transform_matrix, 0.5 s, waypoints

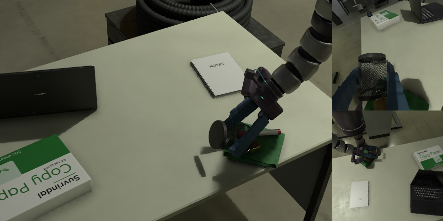R 476 -221 67, 64 48 -60, 53 -84 -11, 85. Camera 373 873 1127, 18 -72 -67, -97 -26 2
matrix: 0.562 0.525 0.639 0.476 0.248 -0.844 0.475 -0.221 0.789 -0.109 -0.604 0.067; gripper: 0.085

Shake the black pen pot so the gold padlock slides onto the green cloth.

matrix: 0.597 0.520 0.611 0.479 0.263 -0.846 0.463 -0.215 0.758 -0.116 -0.642 0.058; gripper: 0.076
